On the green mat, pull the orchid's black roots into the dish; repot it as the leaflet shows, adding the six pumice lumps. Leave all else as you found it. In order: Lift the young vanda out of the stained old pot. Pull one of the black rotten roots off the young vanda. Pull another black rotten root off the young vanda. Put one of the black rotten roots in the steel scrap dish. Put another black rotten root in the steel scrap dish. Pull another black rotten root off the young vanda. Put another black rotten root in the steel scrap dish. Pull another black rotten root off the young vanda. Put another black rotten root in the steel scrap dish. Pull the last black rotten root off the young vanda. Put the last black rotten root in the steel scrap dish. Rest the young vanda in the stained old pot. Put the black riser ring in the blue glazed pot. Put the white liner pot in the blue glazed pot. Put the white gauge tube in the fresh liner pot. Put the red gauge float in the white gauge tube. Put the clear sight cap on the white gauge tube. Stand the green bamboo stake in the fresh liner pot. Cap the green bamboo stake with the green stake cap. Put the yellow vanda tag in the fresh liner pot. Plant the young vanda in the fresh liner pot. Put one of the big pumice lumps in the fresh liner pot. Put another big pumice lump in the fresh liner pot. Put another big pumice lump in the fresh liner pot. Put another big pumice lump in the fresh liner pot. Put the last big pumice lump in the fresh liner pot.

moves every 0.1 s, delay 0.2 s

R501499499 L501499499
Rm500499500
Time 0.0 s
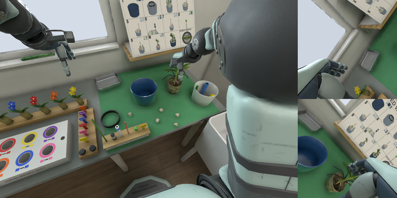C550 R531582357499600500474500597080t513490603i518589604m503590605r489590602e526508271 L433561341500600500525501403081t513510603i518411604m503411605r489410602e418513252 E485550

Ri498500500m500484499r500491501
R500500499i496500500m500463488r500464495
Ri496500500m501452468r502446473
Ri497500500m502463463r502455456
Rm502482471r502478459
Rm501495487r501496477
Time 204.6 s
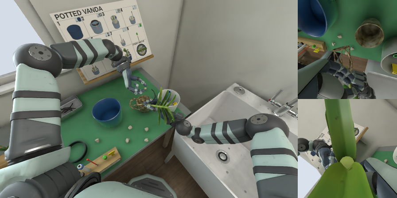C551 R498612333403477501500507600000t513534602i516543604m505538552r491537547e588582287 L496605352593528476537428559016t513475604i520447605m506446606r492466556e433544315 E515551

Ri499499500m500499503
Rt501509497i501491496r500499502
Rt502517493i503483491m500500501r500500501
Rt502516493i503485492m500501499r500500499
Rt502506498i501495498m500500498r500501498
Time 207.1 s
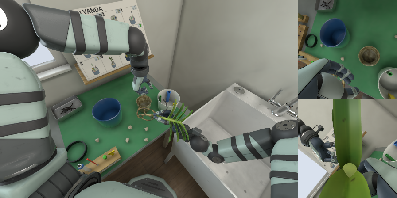C551 R509608316403477501500507600000t512535602i515542604m505537555r491535549e600578280 L503599344560578516576438518016t513475604i520447605m506446606r492466556e449516297 E515551

Rt502501500i501501501m500500498r500501498 L499500499
Rt502501499i501500500m500501498
Rt502500500i499500500m500501499
Rt501499500i499500500m500500501r500500501
Rm500499502
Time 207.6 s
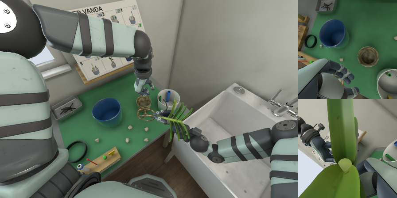C551 R509608315403477501500507600000t511534602i515543604m505538552r491536547e600578280 L504600344560579517577438517016t513475604i520447605m506446606r492466556e450516297 E515551

Rt501500500i500499500m500499503r500499502
Rt502508497i502491496r500499502
Rt503516493i504484491m500500501r500500501
Rt502514494i502486493m500501499r500501499
Rt501504499i500497499m500500498r500501498
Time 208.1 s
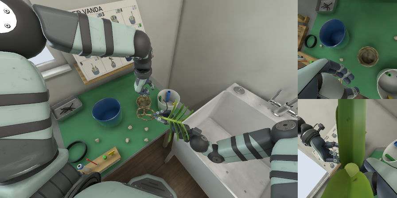C551 R509608315403477502500507600000t512535602i516541604m505537555r491535549e600578280 L504600344560579517577438517016t513475604i520447605m506446606r492466556e450516297 E515551

Rt503500500i501502501m500500498
Rm500500499
Rt502499500
Rt501498500i500501500m500500501r500500501
Rt500499500i500499500m500500502r500499502
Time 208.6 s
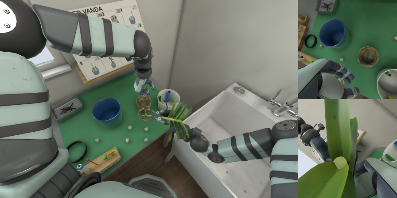C551 R509608315403477502500507600000t512534602i515544604m505538553r491536547e600578280 L504600344560579517577438517016t513475604i520447605m506446606r492466556e450516297 E515551

Rt501507497i501492496m500499503
Rt502516494i503484492m500500501
Rm500500499r500500499
Rt502510497i502492497m500500498r500501498
Rt503502500i502498500m500500498
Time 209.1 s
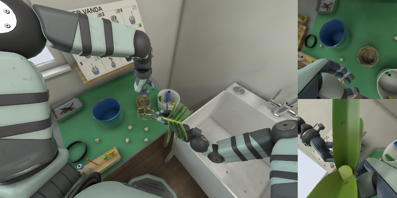C551 R509608315403477502500507600000t510535601i514541603m505537555r491535549e600578280 L504600344560579517577438517016t513475604i520447605m506446606r492466556e450516297 E515551

Rt503503499i502497499m500501498r500501498
Rt503502499m500501499
Rt502502499i500497499
Rt502500500i499499500
Ri499500500m500500501r500500501
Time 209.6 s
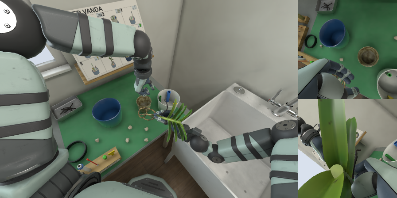C551 R509608315403477502500507600000t512535602i517542604m505538552r491536546e600578280 L504600344560579517577438517016t513475604i520447605m506446606r492466556e450516297 E515551

Rm500499501
hold
Rt502505498i501495497m500499502r500499502
Rt503513494i502487493
Rt502510496i501490495m500501499r500500499
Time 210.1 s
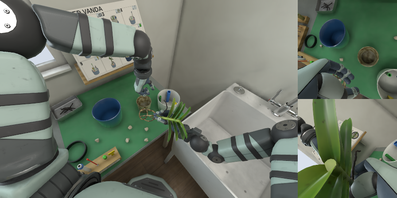C551 R509608315403477502500507600000t512534602i516543604m505537553r491536547e600578280 L504600344560579517577438517016t513475604i520447605m506446606r492466556e450516297 E515551

Rt502501500i501500501m500500498
Rt502498501i501503502m500501498
Ri499502501m500500501r500500501
Rt501499500i499499499m500500502
Rt501508497i501490495m500499503r500499502
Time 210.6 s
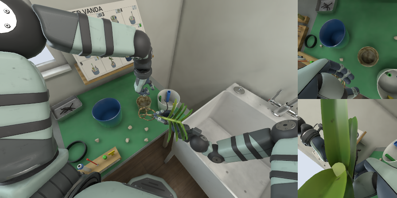C551 R509608315403477502500507600000t512533602i516544605m505538552r491536547e600578280 L504600344560579517577438517016t513475604i520447605m506446606r492466556e450516297 E515551

Rt502516493i503484491m500500501
Rt501514494i502486493m500500499r500500499
Rt501505498i501496498m500500498r500501498
Rt502499500i501501501m500500498
Rt503499500m500500499
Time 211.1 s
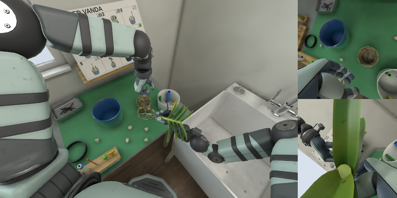C551 R509608315403477502500507600000t510535601i514542603m505538553r491536547e600578280 L504600344560579517577438517016t513475604i520447605m506446606r492466556e450516297 E515551

Rt501498501i500501501m500500501r500500501
Rm500500502r500499502
Rt501507497i502492496m500500503
Rt502516493i503484491m500500501
Ri502485492r500500499
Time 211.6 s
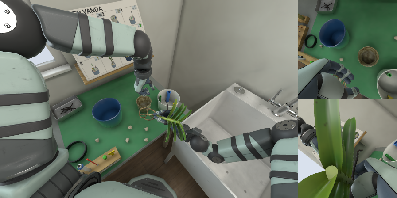C551 R509608315403477502500507600000t512533602i516543604m505537554r491535548e600578280 L504600344560579517577438517016t513475604i520447605m506446606r492466556e450516297 E515551

Rt502509497i500493497m500500498r500501498
Rt504499500i501502501
Ri501501501m500500498
Rt503498501i500501501
Rt501498501i500502501m500500501r500500501
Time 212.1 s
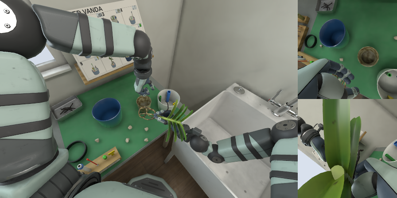C551 R509608315403477502500507600000t511534601i516543604m505538553r491536547e600578280 L504600344560579517577438517016t513475604i520447605m506446606r492466556e450516297 E515551

Rm500500503r500499502
Rt501506498i501494497r500499503
Rt502514494i502485492r500499502
Rt502516494i502484492m500500499r500500499
Rt502511496i502490495m500500498
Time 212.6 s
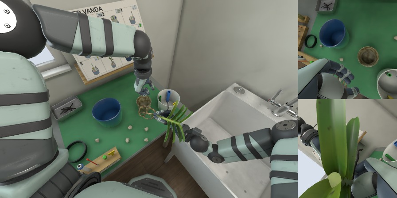C551 R509608315403477502500507600000t512535601i515542603m505538555r491535549e600578280 L504600344560579517577438517016t513475604i520447605m506446606r492466556e450516297 E515551

Rt503502500i502499500
Rt503501500m500500498r500501498
Rt502501499i496499499r500501499
Rt502500499i498498499
Rt502498500i499501500m500500501
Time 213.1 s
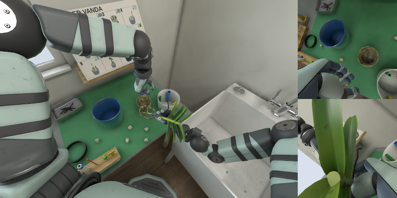C551 R509608315403477502500507600000t511536601i517542604m505538552r491536547e600578280 L504600344560579517577438517016t513475604i520447605m506446606r492466556e450516297 E515551

Rt501497501i499503501m500500502r500499501
Rt501497501m500500503r500499502
Rt501499501i500501501r500499503
Rt502508498i501491497m500499502
Rt503516494i503483492m500500501r500500501
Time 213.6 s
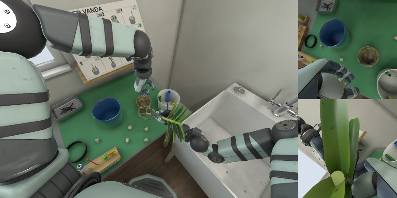C551 R509608315403477502500507600000t511532602i515545605m505538554r491535548e600578280 L504600344560579517577438517016t513475604i520447605m506446606r492466556e450516297 E515551

Rt502516494m500500499r500500499
Rt502510496i502491495m500500498r500501498
Rt503504498i502496498m500500498
Rm500500498r500501498
Rt502501500i498499500
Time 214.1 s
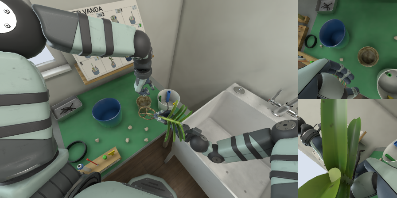C551 R509608315403477502500507600000t511536601i518541603m505537553r491536548e600578280 L504600344560579517577438517016t513475604i520447605m506446606r492466556e450516297 E515551

Rt501499501i498501501
Rm500500501r500500501
Rm500500502r500499501
Rt502505498i501494498r500499502
Rt503513494i502486493
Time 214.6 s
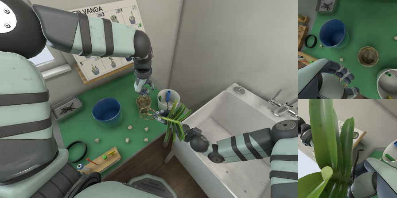C551 R509608315403477502500507600000t511534602i515544605m505537553r491536547e600578280 L504600344560579517577438517016t513475604i520447605m506446606r492466556e450516297 E515551

Rt503515493i503485492r500501500
Rt502509496i502492496m500501498r500501498
Rt503501500i502500500
Rt503501500
Rt502498500i499500500
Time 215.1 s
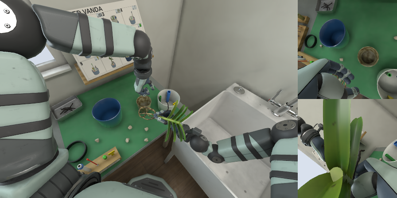C551 R509608315403477502500507600000t511536601i517542604m505538553r491536547e600578280 L504600344560579517577438517016t513475604i520447605m506446606r492466556e450516297 E515551

Rt501498500i499501500m500499501r500500501
Rt500498500m500499502r500499501
Rm500499503r500499502
Rt501508498i501492497r500499502
Rt503516494i503484492m500500501r500500501
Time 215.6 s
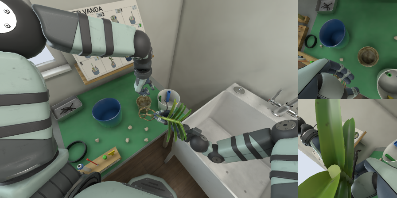C551 R509608315403477502500507600000t511533601i516544604m505537554r491536547e600578280 L504600344560579517577438517016t513475604i520447605m506446606r492466556e450516297 E515551

Rm500500499
Rt503509497i502491496m500500498r500501498
Rt503504499i502496499
Rt503505498i502496498m500500499
Rt502504498
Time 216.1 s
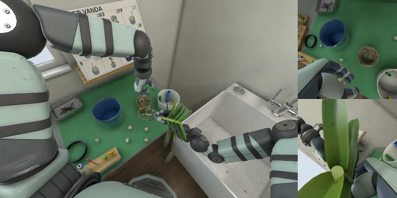C551 R509608315403477502500507600000t511536601i518541604m505537553r491536547e600578280 L504600344560579517577438517016t513475604i520447605m506446606r492466556e450516297 E515551

Rt502503499i499496498
Rt501500500i499499500
Rt501499500i499500500
Rt502499500
Ri500499500m500500501r500500501
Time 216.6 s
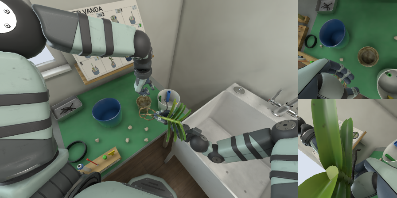C551 R509608315403477502500507600000t511535601i516543604m505538553r491536547e600578280 L504600344560579517577438517016t513475604i520447605m506446606r492466556e450516297 E515551

Rt503505498i501495498m500500502r500499502
Rt502512495i501487494
Rt502513495i502487493m500500499r500500499
Rt501503499i501496498m500500498
Rt502500500i502500500
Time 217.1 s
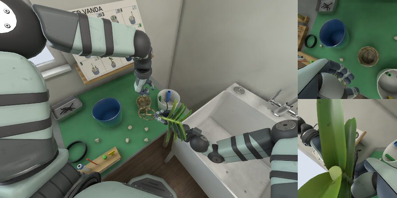C551 R509608315403477502500507600000t510535601i514541603m505538554r491536548e600578280 L504600344560579517577438517016t513475604i520447605m506446606r492466556e450516297 E515551

Rm500500499
Rt502498501i500501501
Rt501498501i500501501m500500501r500500501
Rt501500500i500499500m500500503r500499502
Rt501509497i501490496
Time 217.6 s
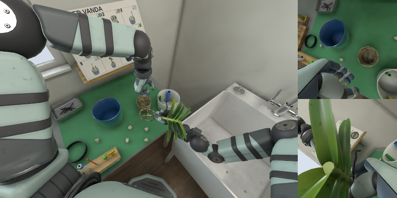C551 R509608315403477502500507600000t511533602i516544605m505538552r491536547e600578280 L504600344560579517577438517016t513475604i520447605m506446606r492466556e450516297 E515551

Rt502516493i502484491m500500501r500500501
Rt502514495i501487493m500500499r500501499
Rt502504499i499497498m500500498r500501498
Rt505501500i502501500
Ri502500500
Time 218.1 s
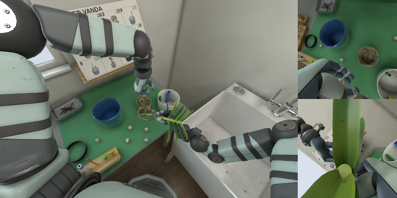C551 R509608315403477502500507600000t509536601i515540603m505538553r491536547e600578280 L504600344560579517577438517016t513475604i520447605m506446606r492466556e450516297 E515551

Rt503498501i501501501
Rt501497501i500501501m500500501r500500501
Rm500500502r500499502
Rt501503499i500496499m500499503r500499503
Rt502512495i501488494r500499502
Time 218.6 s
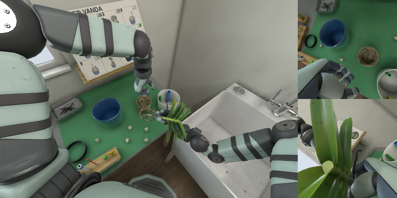C551 R509608315403477502500507600000t511533602i516544605m505538553r491536547e600578280 L504600344560579517577438517016t513475604i520447605m506446606r492466556e450516297 E515551

Rt502516493i502484491m500500501r500501500
Rt502514495i501487493m500501498r500501498
Rt502503499i498497499m500500498
Rt505500501i501500501m500500498r500501498
Rt506501500i502499500m500500499r500500499
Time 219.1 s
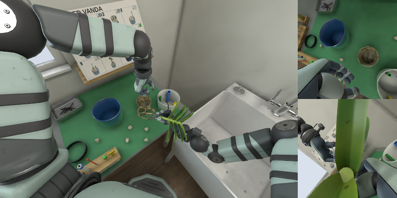C551 R509608315403477502500507600000t508537601i515540603m505538554r491536548e600578280 L504600344560579517577438517016t513475604i520447605m506446606r492466556e450516297 E515551

Rt505499500i501500500
Rt503498500i500501500r500499501
Ri500502501m500500501
Rt501498501m500500502r500499502
Rm500499503r500499502
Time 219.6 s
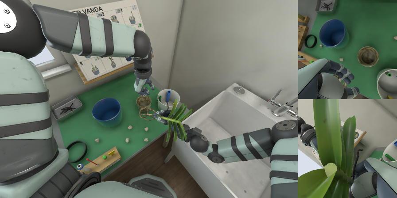C551 R509608315403477502500507600000t511534601i516543604m505538553r491536547e600578280 L504600344560579517577438517016t513475604i520447605m506446606r492466556e450516297 E515551

Rt501508498i501491496
Rt502516493i502484491m500500501
Rt502516493i501484491m500501499r500501499
Rt503509497i501492496m500500498r500501498
Rt504500501i501501501m500500498
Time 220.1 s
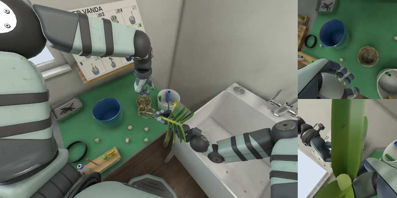C551 R509608315403477502500507600000t509536601i515540603m505537555r491535549e600578280 L504600344560579517577438517016t513475604i520447605m506446606r492466556e450516297 E515551

Rt505500500m500500498r500501498
Rt503498500
Rt502498500i499500500m500501500r500500501
Rt501497501i500501501m500500502
Rt501499501m500499503r500499502
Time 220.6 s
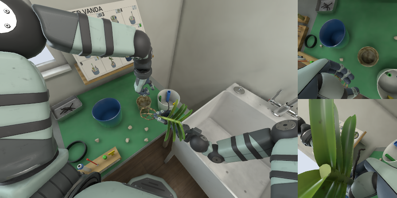C551 R509608315403477502500507600000t511534601i516542604m505538552r491536547e600578280 L504600344560579517577438517016t513475604i520447605m506446606r492466556e450516297 E515551

Rt501504499i501496498m500499503r500499502
Rt502513495i501487493
Rt502517493i502484491m500501500r501500500
Rt502510496i500491496m500500498r500501498
Rt502501500i498500500
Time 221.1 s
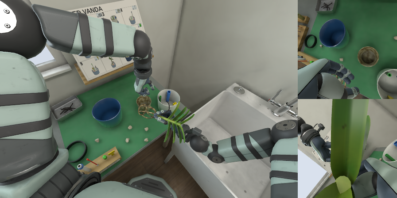C551 R509608315403477502500507600000t511537601i518540603m505537556r492535549e600578280 L504600344560579517577438517016t513475604i520447605m506446606r492466556e450516297 E515551

Rt504498501i500501501m500500498
Ri497501500m500501498r500500499
Rt503497501i498501500m500501499
Rt501498501i499501500m500500501r500500501
Rt501497501i499502501m500499503r500499502
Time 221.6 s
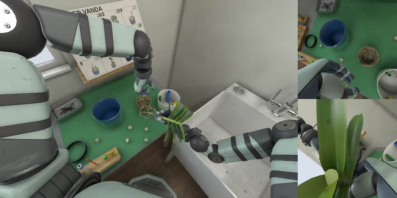C551 R509608315403477502500507600000t510535601i516542604m505538552r492536547e600578280 L504600344560579517577438517016t513475604i520447605m506446606r492466556e450516297 E515551

Rt501499500i500501500
Rt502504498i501495498m500499503r500499502
Rt502513495i501486493m500500501
Rt503516494i503484492m500500499r500501500
Rt502510497i501491496m500500498r500501498
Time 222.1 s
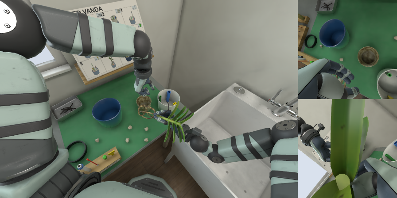C551 R509608315403477502500507600000t511535601i517541604m505537556r492535549e600578280 L504600344560579517577438517016t513475604i520447605m506446606r492466556e450516297 E515551

Rt502501500i500499500m500500498
Rt504500500m500500498r500501498
Ri498500500m500501498
Rt502498500i499500500m500501499
Rt501499500i499501500m500500501r500499501
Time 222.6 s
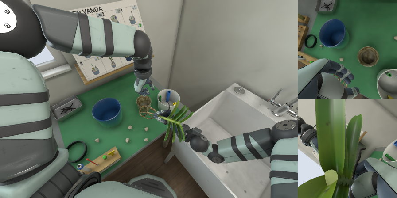C551 R509608315403477502500507600000t511535602i516542604m505537553r491537547e600578280 L504600344560579517577438517016t513475604i520447605m506446606r492466556e450516297 E515551

Rt501499500m500500502r500499502
Rm500499503r500499502
Rt502508498i502492497r500499502
Rt503515494i503485492m500500501r500500501
Rm500501499r500500499
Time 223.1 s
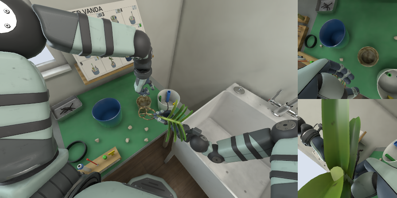C551 R509608315403477502500507600000t511534602i516543604m505537555r492535549e600578280 L504600344560579517577438517016t513475604i520447605m506446606r492466556e450516297 E515551

Rt502505498i500495498m500500498r500501498
Rt504501500i502500501m500500498
Rm500500498r500501498
Rt503499500i501500500
Ri500499499m500501500r500500499
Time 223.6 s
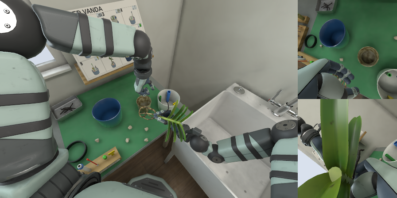C551 R509608315403477502500507600000t510535601i516542605m505537553r492536547e600578280 L504600344560579517577438517016t513475604i520447605m506446606r492466556e450516297 E515551

Rm500500501r500499501
Rt501499501i500501501m500500502
Ri499501501m500499502r500499502
Rm500499503r500499502
Rt502509497i501491495
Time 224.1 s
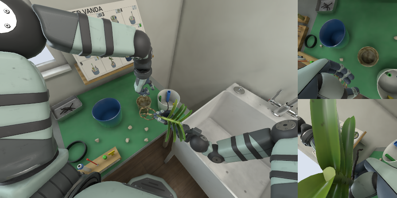C551 R509608315403477502500507600000t511533602i516544605m505538554r492535548e600578280 L504600344560579517577438517016t513475604i520447605m506446606r492466556e450516297 E515551

Rt503517493i503483491m500500501r500500501
Rm500501499r500501499
R494501501t502507498i500495498m500500498r500501498 L496499497499501500500
R486504503t505505499m500500498 L492499494496502500500
R480506505t506512495i503489495m500500498 L487499492494503500500
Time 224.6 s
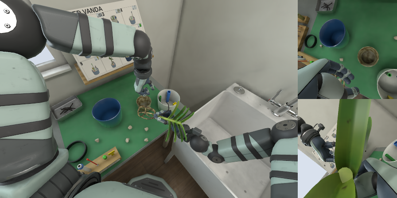C551 R508608316403477501500507600000t509536601i515540603m505537555r492536548e599579280 L503600344560579516577438517016t513475604i520447605m506446606r492466556e449516297 E515551

R479507507t505515494i502486493 L484499490493504500500
R479507506 L484499489492505500500
R480506505i503486493 L485499489492505500500
R481506506t508514495 L489502491493504500500
R480506506t507510497i502492496m500501499r500501499 L495507493494503500500
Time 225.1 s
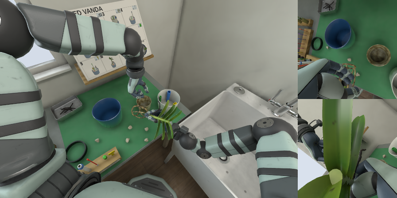C551 R497612319403477501500507600000t508537601i515539603m505537553r492536547e591584286 L495600338560580500578441519016t513475604i520447605m506446606r492466556e445516296 E515551

R480506506t507507497i502494497 L501510495
R481506506 L506510497
R487504504t504505498i499495498 L506507497
Rt503502499i499498499m500500501
Rt503501500i499499500 L501500498500500500500
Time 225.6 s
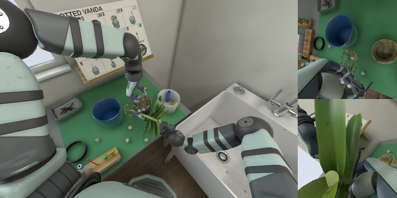C551 R488616323403477501500507600000t510538601i517540604m505538552r492537546e582589289 L496604336560580494579442520016t513475604i520447605m506446606r492466556e445518298 E515551

Rt503500499
Rt503499500i499500500m500499500r500500501
Rm500499501r500499501
Rt503500500i499501500
Rt502499500i500501500m500500502r500499502
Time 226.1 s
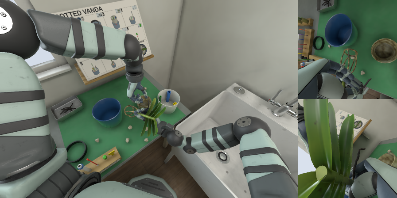C551 R487616323403477502500507600000t510535602i516542604m505538553r492536547e582589289 L496605336560580494579442520016t513475604i520447605m506446606r492466556e445518298 E515551

Rm500500502
Rt501499501m500500502r500499502
Rt501506498i501494497m500499502
Rt502513495i502486493m500500501
Rt503516493i503484492m500500499r500501499
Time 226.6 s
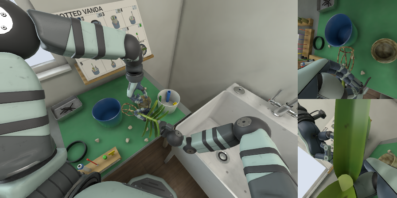C551 R487616323403477502500507600000t511534602i516543604m505537555r492535549e582589289 L496605336560580494579442520016t513475604i520447605m506446606r492466556e445518298 E515551

Rt502508497i502492497m500500498r500501498
Rt505509497i503492497m500500498
Rt506511496i503490495m500500498r500501498 L503502500499500505500
Rt505512496i500488494m500501498 L508505501498500510500
Rt505512495i500488493 L512509501498500512500
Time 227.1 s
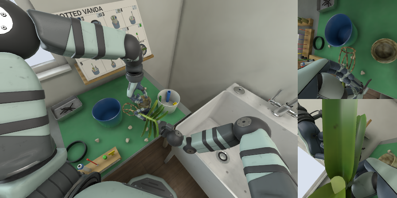C551 R488616323403477502500507600000t510538601i518539603m505537553r492536547e582589289 L496605336558581494581444521016t513475604i520447605m506446606r492466556e448518299 E515551

Rt508511496i503491495 L512511501498500511500
Rt508508498i501495498 L510514499498500507500
L508515498
L505511498
Rt509508498
